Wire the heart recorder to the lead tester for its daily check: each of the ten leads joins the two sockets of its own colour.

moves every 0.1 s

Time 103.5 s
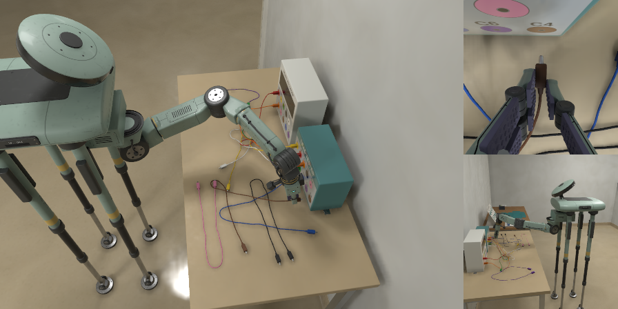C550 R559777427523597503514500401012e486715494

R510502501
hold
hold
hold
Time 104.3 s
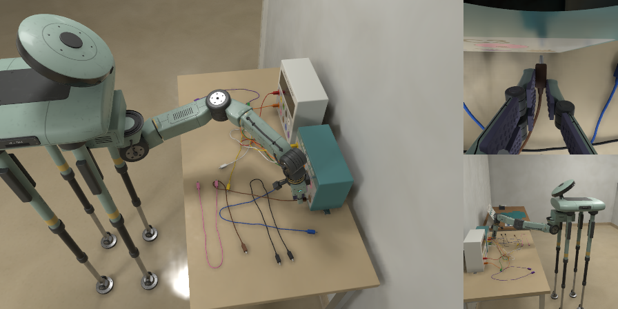C550 R564777427524597503514500401012e488717492

R508499501
R508500501
R511500501500499499500
R514500501
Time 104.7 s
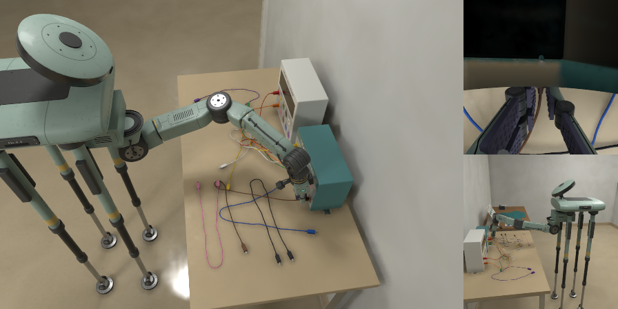C550 R566777427523597504515500401012e488718490

R514500501
R511501501
hold
R509501501
R504501500
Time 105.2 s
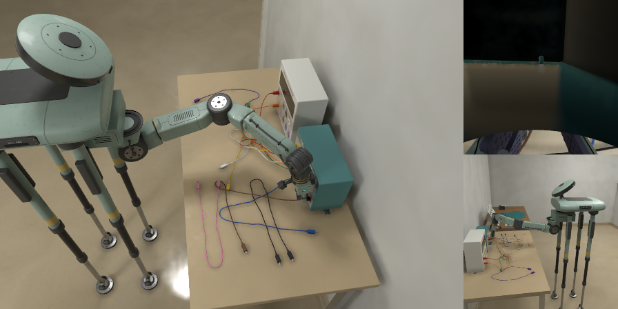C550 R567777427522598504515501401012e489718488

R499501500e498496506
R498501499e497496506
Re499497502
hold
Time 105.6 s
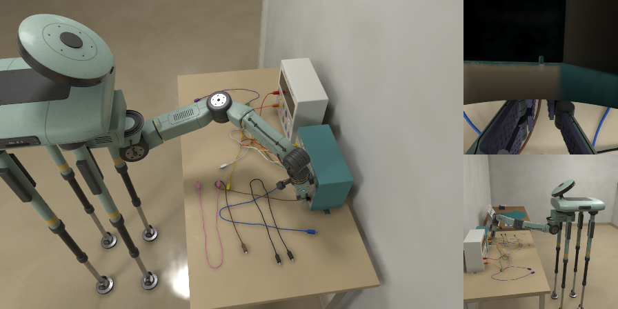C550 R567777427525597503515500401012e488717490

hold
hold
R499500499500501501510
R499500499500501501509
hold
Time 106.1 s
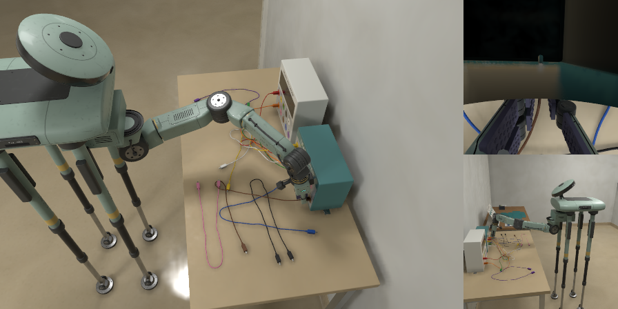C550 R567777427524597503514500401017e488717490

hold
R498496500500500500513
R496490500
R488485496500503500500
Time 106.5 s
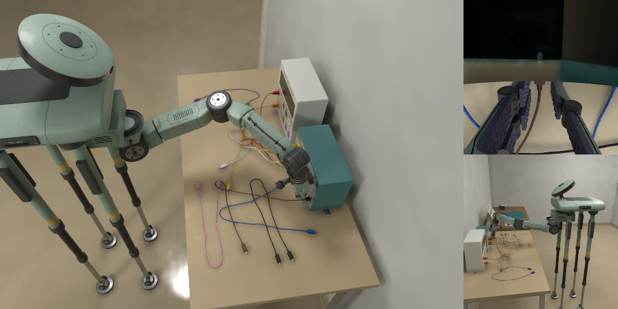C550 R566776427524597503514500401027e488716490

R474485491500508500500
R462488484500514500500e491488515
R457490478500520500500e491489514
R455493473500524500500e493492511
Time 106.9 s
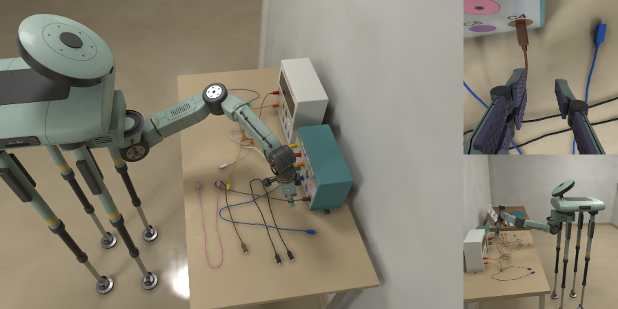C550 R551770421525597499494500400034e485711496

R457496471500526501500e497498506
R458499469500528501500e499501503
R460501468500528501500e502505499
R461502468500528501500e504507496
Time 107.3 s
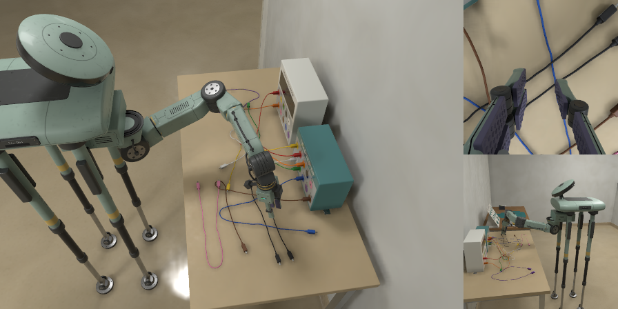C550 R534769408522597490457501410034e484711497

R461504467500530501500e505507493
R462507467500530501500e506508491
R464508467499530501500e508511487
R468509471500527501500e508512488
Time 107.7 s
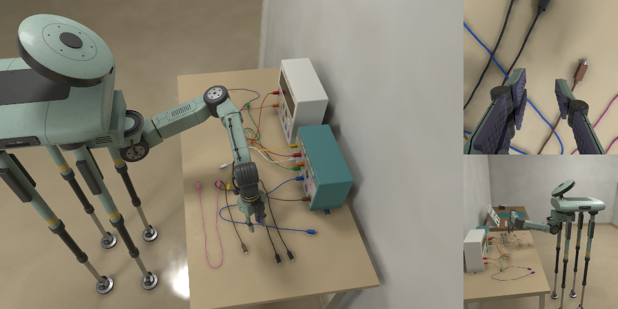C550 R518771394515597481422500437034e486715494

R473511476500524500500e507511488
R481512483500519500500e505509492
R487512489499513501500e504510495
R493509494499507501500
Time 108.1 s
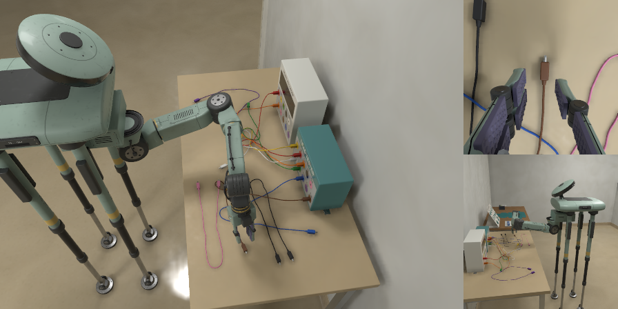C550 R508776386509597478408500462034e489719489

hold
hold
hold
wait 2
R501500500
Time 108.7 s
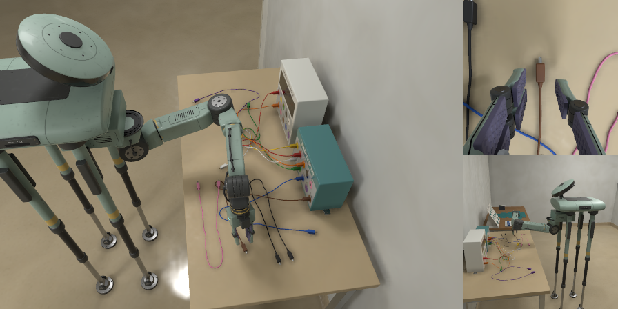C550 R508777386508597477407499464034e489720489

hold
hold
hold
R500509500
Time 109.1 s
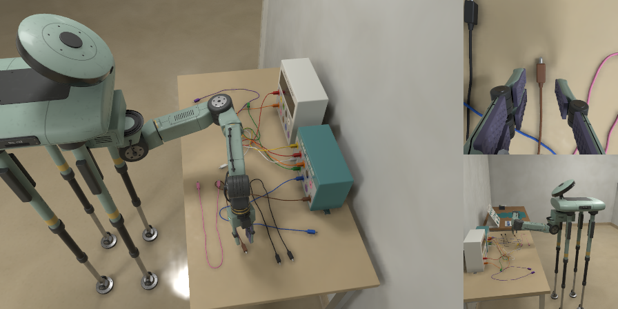C550 R508777386508597477407499464034e489720489

R500518500500500499494
R500521500
R500516500500500500489
R499511500
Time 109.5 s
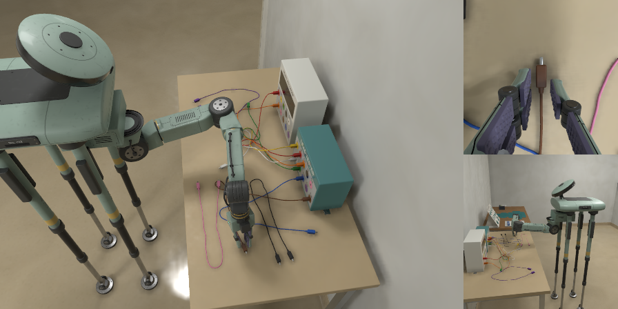C550 R508785386509597477407500464023e490724489

R500508500
hold
hold
R500500500500500500477
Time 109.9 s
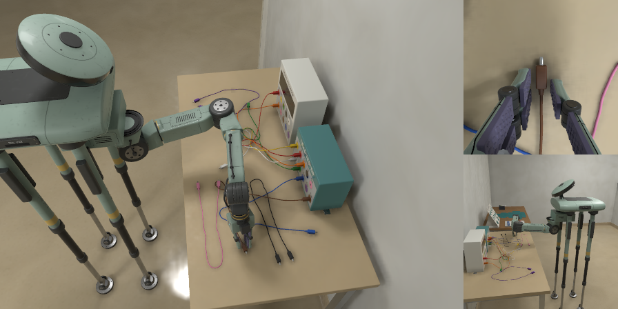C550 R508787386509597477407500464022e490725489

hold
hold
R500500500
hold
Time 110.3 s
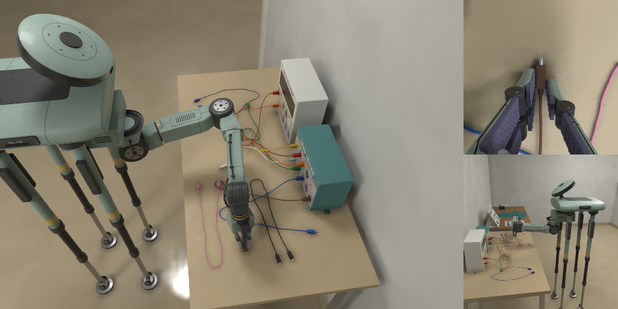C550 R508787386509597477407500464012e490725489

hold
hold
hold
R500491503
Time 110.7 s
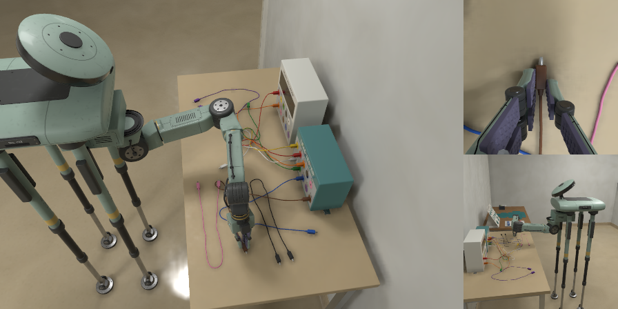C550 R508786386509597477407500464012e490725489

R499482508e496488506
R500476522500497500500e491485518
R500476537500493500500e485487532
R503478552500489500500e477487545
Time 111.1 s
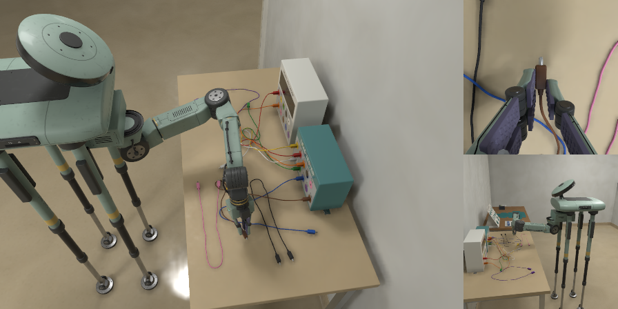C550 R508777397511597477410500457012e486720498

R503482560500486501500e472489548
R505486565501483501500e467492551
R505489565501483500500e464494548
R507492565501482500500e462496545
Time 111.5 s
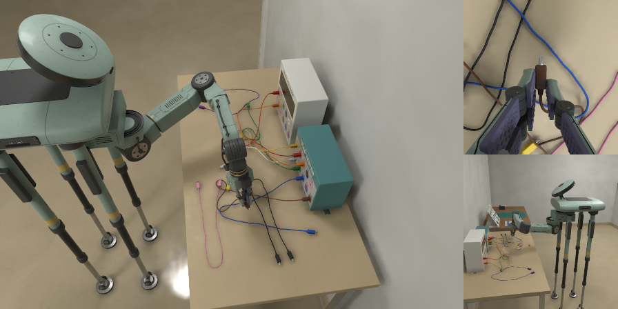C550 R510771424516597481422500437012e473716519

R507493565500482501500e460498541
R508495565500482501500e459499537
R508496565501482500500e459499532
R509497565501482500500e460501528
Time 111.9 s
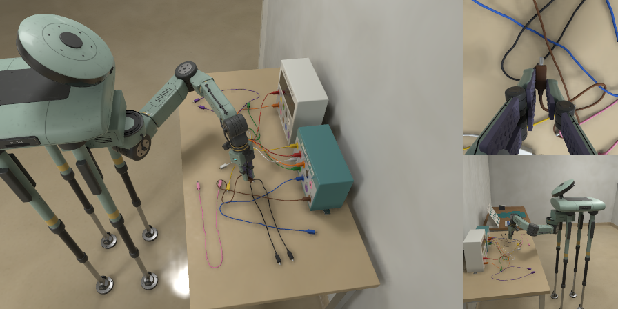C550 R514769452520597486441500419012e455716535

R510498564501482500500e462502524
R511499564501482500500e464501520
R511500564500482500500e467502516
R513501565500482500500e470504514
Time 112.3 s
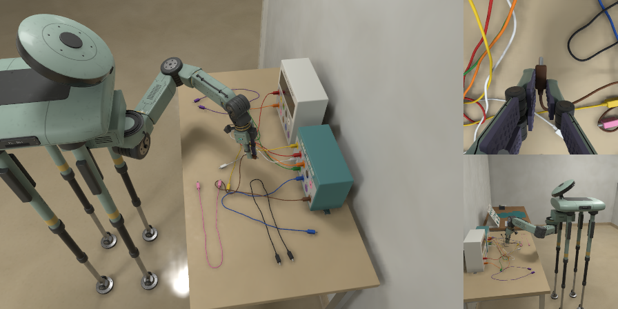C550 R518768479523597491465499406012e439717545

R514501562501483500500e476503510
R515502563501483500500e481501507
R516503561501483500500e486502505
R519505562501483500500e490503504
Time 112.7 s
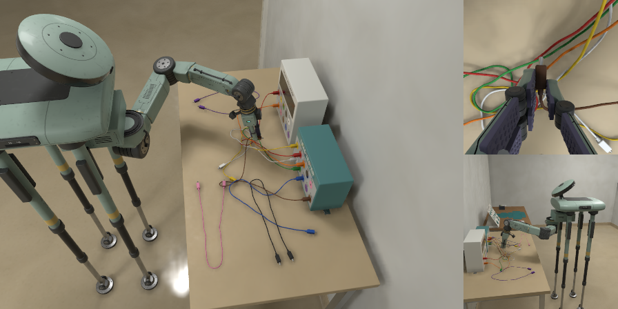C550 R525769506524597497489499401012e431719548

R521507560501483500500e497505502
R525508558501484499500e506504499
R529510554501486499500e513506497
R532512543501491499500e519508495
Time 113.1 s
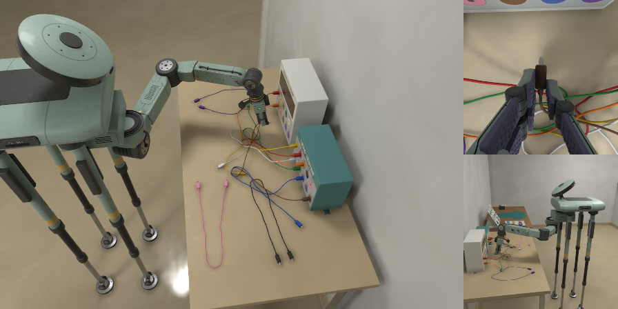C550 R536773530524597502511500401012e433721548

R532513531501495499500e524509493
R527510517e524506492
R521506507
R511503500
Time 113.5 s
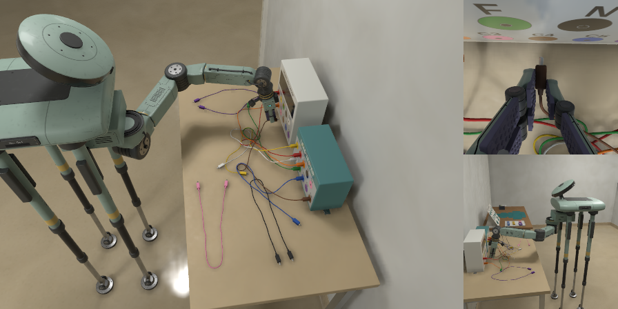C550 R546777537524597504514500401012e441724545

R504501499500500500500
R501500499
hold
hold
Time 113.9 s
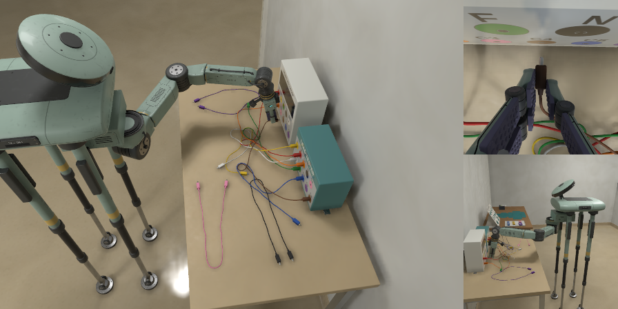C550 R547777537524597504514500401012e442724545

hold
R505500500
R510500501
R511500501
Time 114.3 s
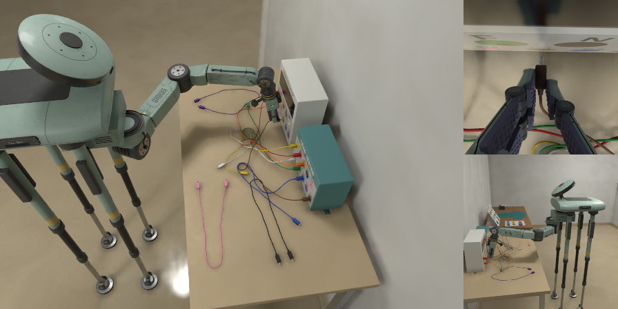C550 R549777537524597503514500401012e444725544

R509500501
R508499501
R509500501
R512500501
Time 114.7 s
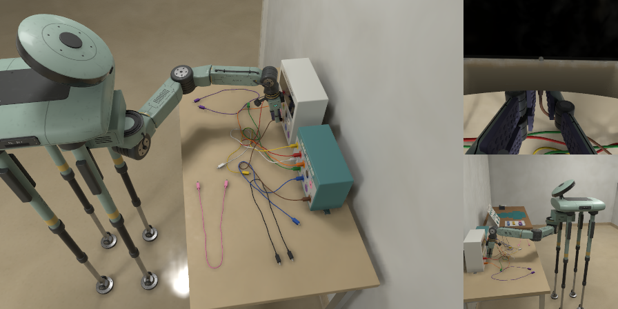C550 R552777538523597503514500401012e448725542

R514500501
R513500501
R512500501
hold
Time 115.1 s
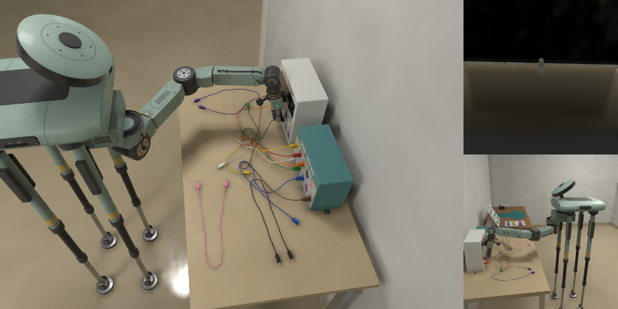C550 R553777538521598503515500401012e451725540

R510500501
R505500500
R500501499e491497505
R499500499
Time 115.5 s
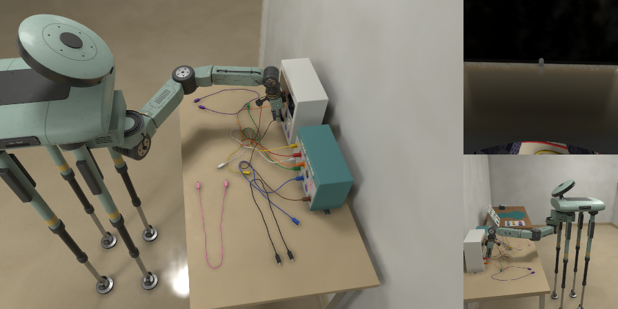C550 R553777538523597504515500401012e450725541

R499500499
hold
hold
R499500499500501500510
